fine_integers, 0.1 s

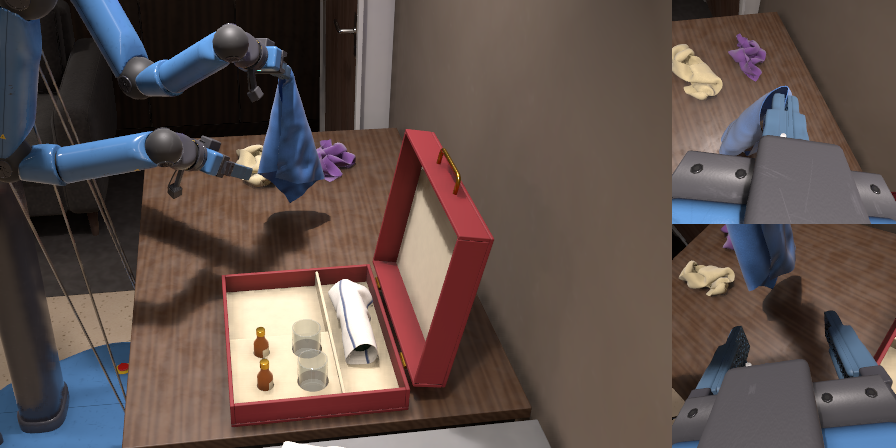R 434 -114 264, 60 58 -54, 69 -73 -2, 79. L 566 35 424, 54 63 -56, 82 -54 18, 2. Base. Camera 431 -1816 1172, 12 84 -53, 99 -13 1
43369,-11423,26366,-23058,-9077,-12440,7949,56562,3481,42437,-21747,-13126,-12783,170,0,0,0

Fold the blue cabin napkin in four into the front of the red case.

45409,-10887,24709,-21984,-10144,-12249,7550,56533,3471,42452,-21742,-13113,-12784,0,3,-16,-2
